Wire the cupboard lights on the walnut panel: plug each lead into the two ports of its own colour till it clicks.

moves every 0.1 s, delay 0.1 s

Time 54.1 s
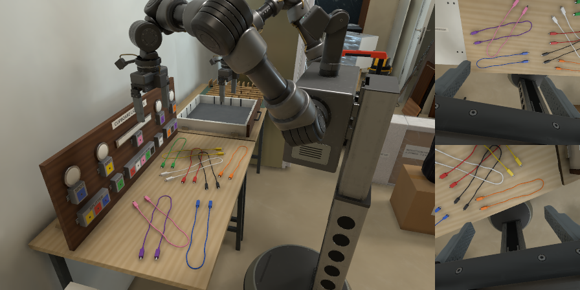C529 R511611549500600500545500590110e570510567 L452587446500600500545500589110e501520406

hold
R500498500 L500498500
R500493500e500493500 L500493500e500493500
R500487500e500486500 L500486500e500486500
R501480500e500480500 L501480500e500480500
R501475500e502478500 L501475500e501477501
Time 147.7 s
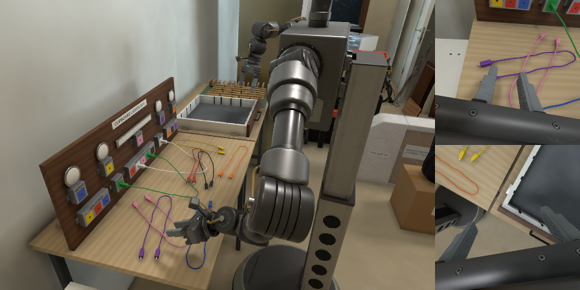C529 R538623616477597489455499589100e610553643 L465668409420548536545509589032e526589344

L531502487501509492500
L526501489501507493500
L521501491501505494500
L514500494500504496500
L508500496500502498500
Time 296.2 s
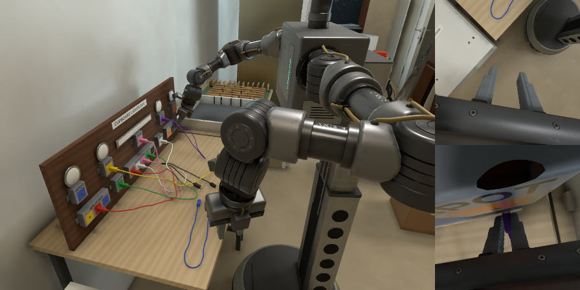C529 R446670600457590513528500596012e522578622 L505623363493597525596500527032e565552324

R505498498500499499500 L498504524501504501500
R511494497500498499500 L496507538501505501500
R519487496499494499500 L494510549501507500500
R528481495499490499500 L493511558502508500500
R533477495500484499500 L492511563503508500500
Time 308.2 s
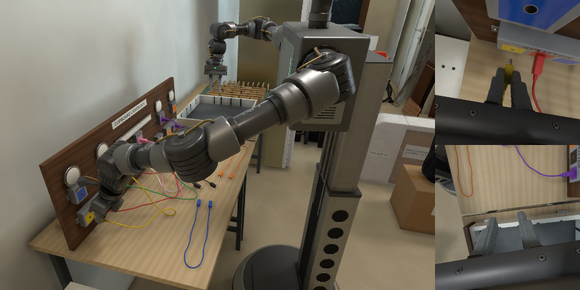C529 R496623605494596473402500519032e558552641 L403670423457590512527500596012e484586386

hold
L497500501
L494500502500500499500
L491500503
L489499503
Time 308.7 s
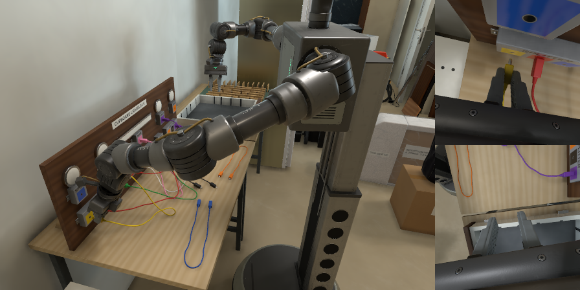C529 R497623605494596473402500519032e558552641 L402670423458590512527500596012e483586388

L488499503
L489500503
L487500503
L485500504
R498501501 L485500504
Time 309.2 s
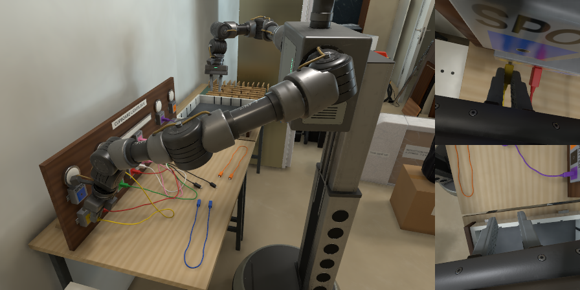C529 R497623605494596473402499519032e558552641 L398669424460591512528500596012e480585396

L487500504
hold
hold
hold
L493501502
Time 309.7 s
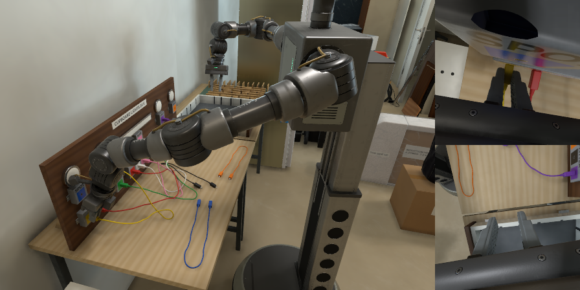C529 R498623605494596473402499519032e558552641 L397669425460591511527500596012e479584400

L496500502
L499500501
R497501500 L501500500
R499500500
hold
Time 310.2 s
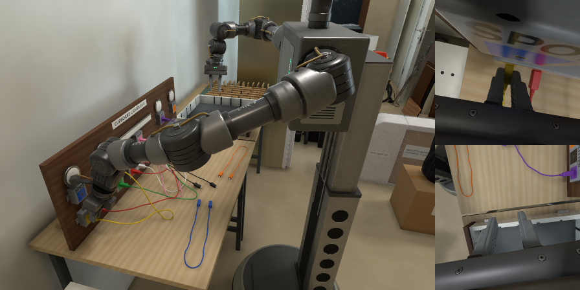C529 R496623606494596473402500519032e558552641 L397670425458590512527500596012e480585395

hold
hold
L501500501500500500520
hold
hold
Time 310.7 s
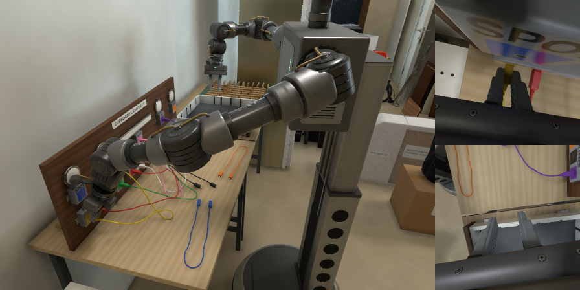C529 R496623605494596473402500519032e558552641 L397670425458590512527500596017e480585395

hold
L501499499
R500500499 L506495498500501500500
L512490496500504500500
L522483494500509499500
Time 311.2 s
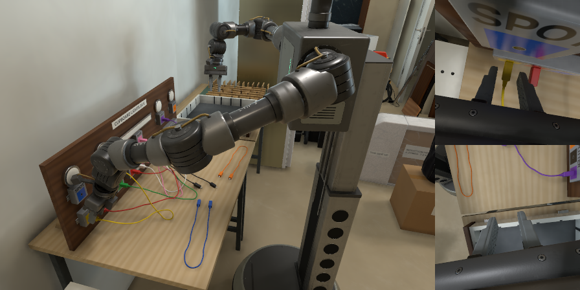C529 R496623605494596473402500519032e558552641 L399668424458590512528500596032e481585393

L531477493500514499500e514485456
L537476493500521500500e517482453
L539478494501527500500
L539481495501530500500
L538483496501531501500
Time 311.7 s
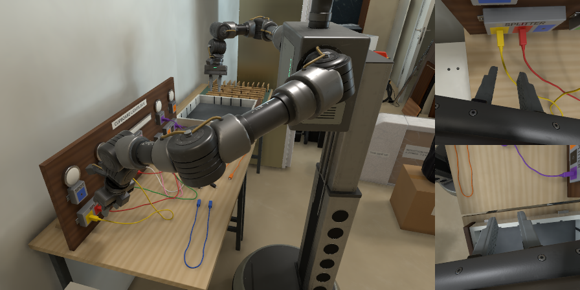C529 R497623605494596473402500519032e558552641 L416658421465590525558500581032e488578372

L539485500502531501500
L541488505502530501500
L545493513502528501500
L547499520503525501500
L549504525504523501500e509500490
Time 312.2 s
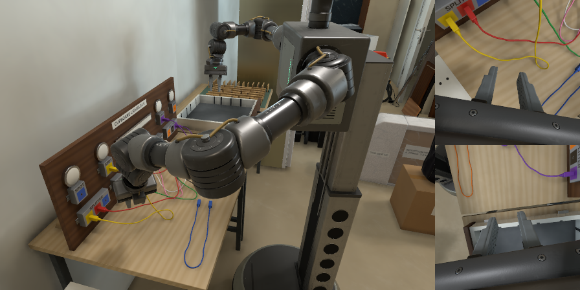C529 R497623605494596473402500519032e558552641 L437652423480589542591501542032e497573358

L549506528504522500500e508503493
L549506529504521500500e506506496
L549507530504520500500
L545511531504518500500
L540516533504516500500
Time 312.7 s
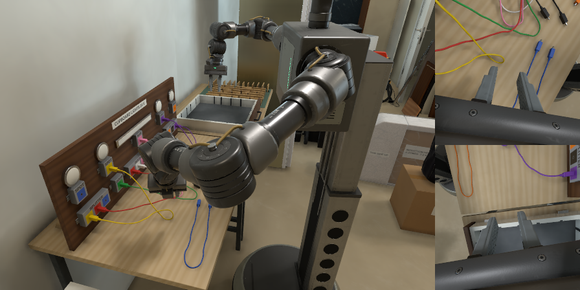C529 R497623605494596473402500519032e558552641 L462655437497585552600500506032e501576354

L532523534504512500500
L524528533504507500500
L518530532504504500500
L515529529503503500500
L512523524503502499500
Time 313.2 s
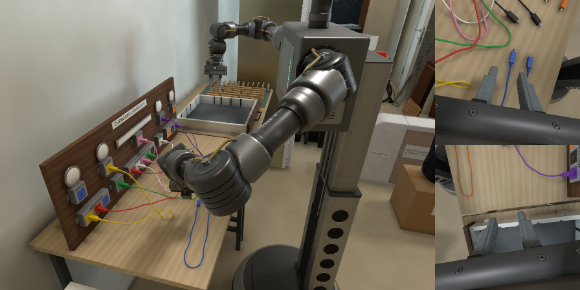C529 R496623605494596473402500519032e558552641 L477668453506582558600500490032e499587361

L508516516
L504508508501500500500
hold
hold
hold
L502505502
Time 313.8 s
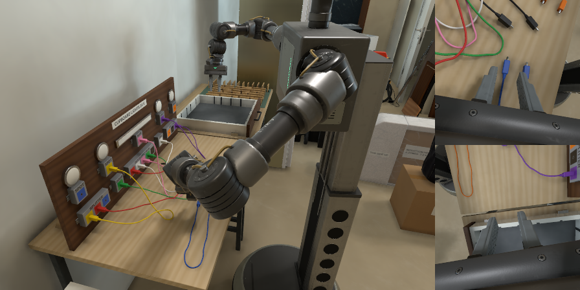C529 R496623605494596473402500519032e558552641 L480674459507580559599500489032e499594366

L503512505500500501500e499505505
L505519508
L505522509499499500500
L504523509
L503521509
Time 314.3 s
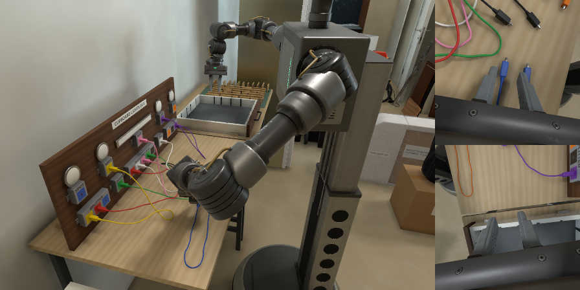C529 R497623605494596473402500519032e558552641 L482681462506581559599500489032e499598369

L501517507
L501514506
L500508503
hold
hold
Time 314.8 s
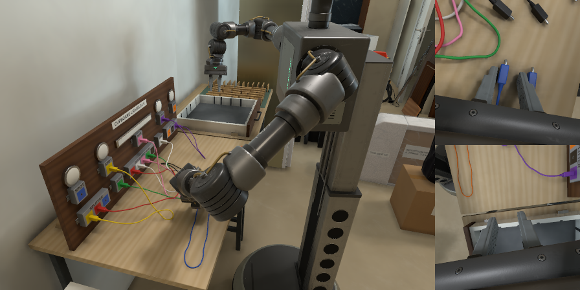C529 R496623605494596473402500519032e558552641 L482689465506581559599500489032e499603374

L501499500500500501468
hold
L500500500
hold
hold
